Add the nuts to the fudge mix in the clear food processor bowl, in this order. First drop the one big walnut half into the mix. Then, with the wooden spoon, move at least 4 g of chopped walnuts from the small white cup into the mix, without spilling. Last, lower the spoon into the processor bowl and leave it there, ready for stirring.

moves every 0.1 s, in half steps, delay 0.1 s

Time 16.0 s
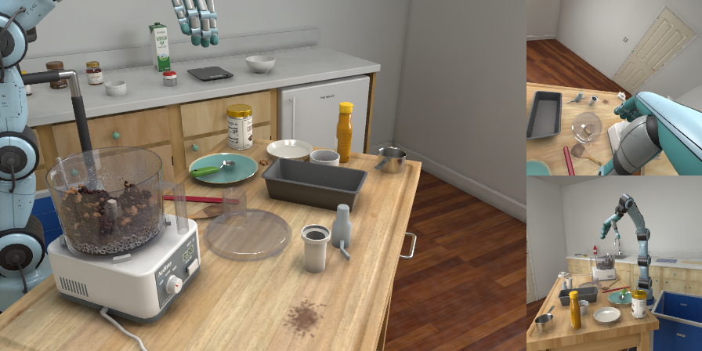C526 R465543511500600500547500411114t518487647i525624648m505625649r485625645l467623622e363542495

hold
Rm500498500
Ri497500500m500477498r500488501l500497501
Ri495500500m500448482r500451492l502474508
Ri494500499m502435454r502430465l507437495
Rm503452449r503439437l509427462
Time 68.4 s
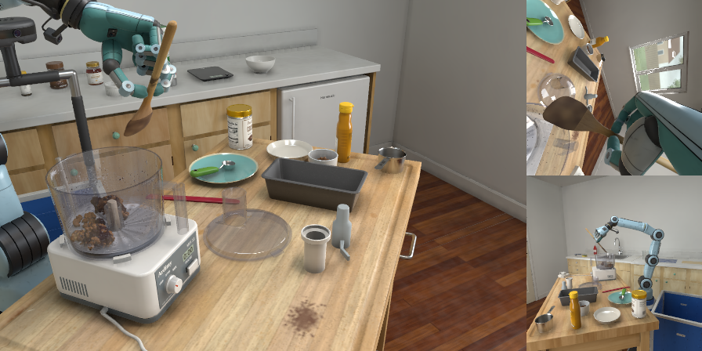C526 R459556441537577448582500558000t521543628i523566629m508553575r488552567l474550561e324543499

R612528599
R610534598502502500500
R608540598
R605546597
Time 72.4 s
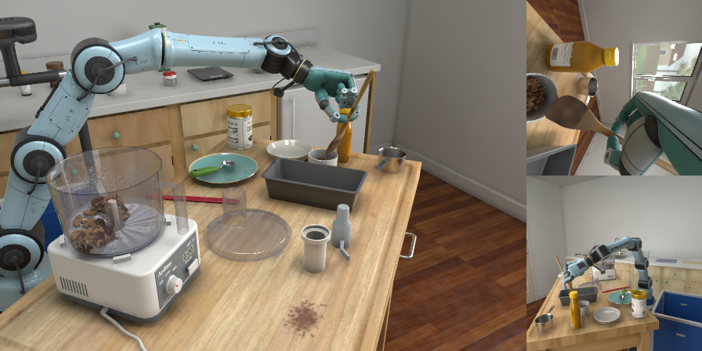C526 R555602532540561432587499550000t522543628i523566629m508553575r488552567l474550561e406560512

R491506496496528516500
R491510496494528516500
R488518501494528516500
R487530505493526514500
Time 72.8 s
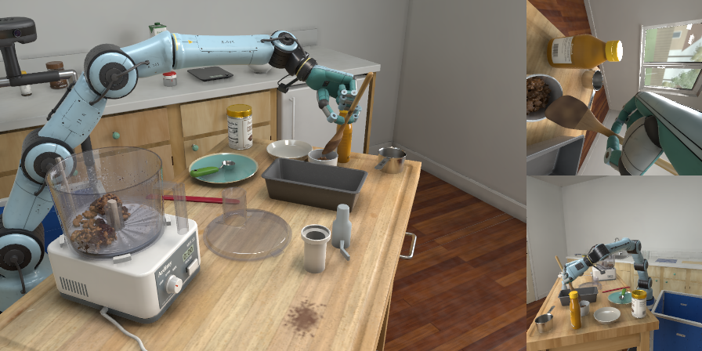C526 R553604531524562426593507536000t522543628i523566629m508553575r488552567l474550561e412565516

R488544509494518510500
R490554511498510507500
R492556510503504505500
R496554507508502506500
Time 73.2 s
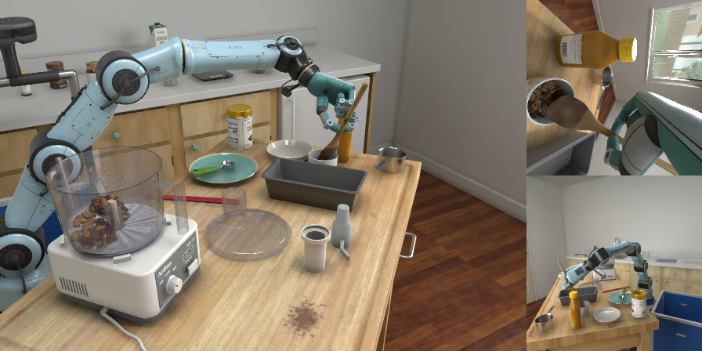C526 R551611533513562423595513527000t522543628i523566629m508553575r488552567l474550561e417569520

R499546502512502507500
R500538498517500508500
R501532496521500511500
R503526495524500512500
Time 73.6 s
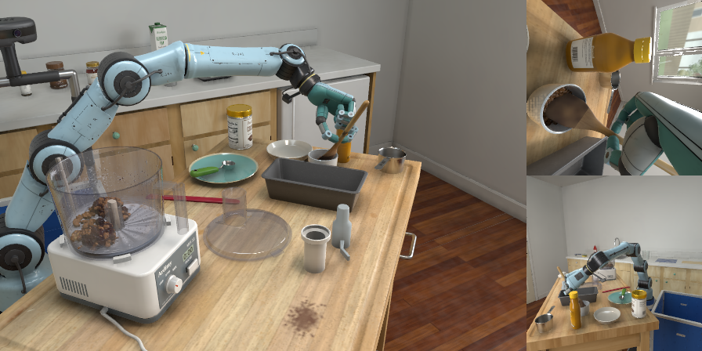C526 R550618533510567427595515528000t522543628i523566629m508553575r488552567l474550561e418570520

R503522495524500512500
R503522497524500512500
R501520496524500512500
R501518498524500512500
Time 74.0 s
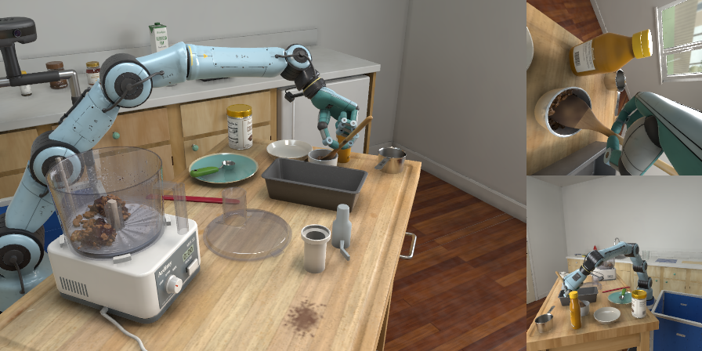C526 R551623533505578438594518530000t522543628i523566629m508553575r488552567l474550561e420571516

R500518498524500512500
R501518496526500512500
R502516493526500514500
R504512491526500514500
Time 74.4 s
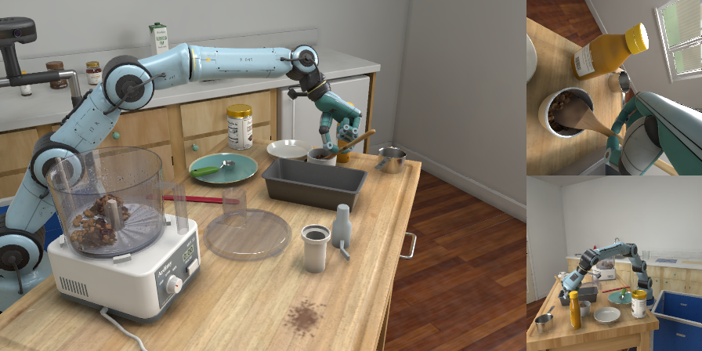C526 R551626533499586449592520533000t522543628i523566629m508553575r488552567l474550561e422571513

R505510488526500514500
R505510488526500514500
R507508488526500514500
R507508488526500514500
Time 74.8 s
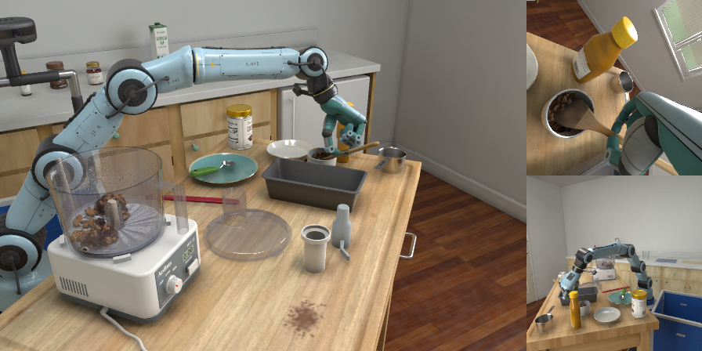C526 R551628532493591460591522535000t522543628i523566629m508553575r488552567l474550561e424572510

R507508488526500514500
R507508486524500514500
R505508488524500512500
R505508488524500512500
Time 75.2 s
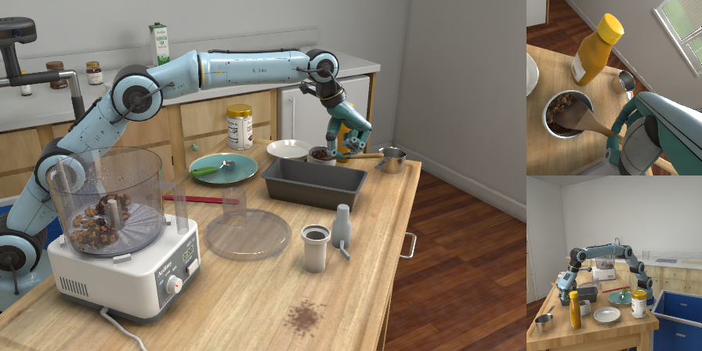C526 R552629531486595473589524539000t522543628i523566629m508553575r488552567l474550561e428575507

R507508486521500511500
R510504481519500510500
R513500478517500508500
R514496474515500509500
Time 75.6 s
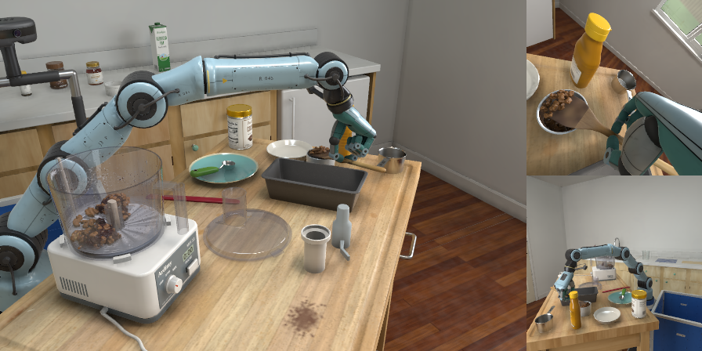C526 R553631529481597484588524542000t522543628i523566629m508553575r488552567l474550561e432577503

R512492476515500509500
R508492482517500510500
R505492488519500510500
R504492493519500510500
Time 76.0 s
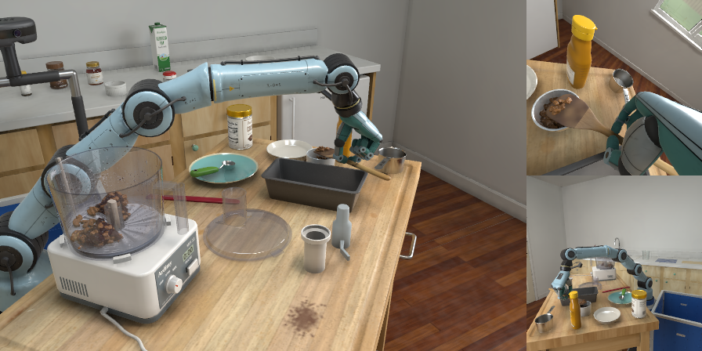C526 R554630526476597494586525544000t522543628i523566629m508553575r488552567l474550561e437582498

R503494495519500512500
R503492495519502512500
R501494496519502510500
R500496498515500509500
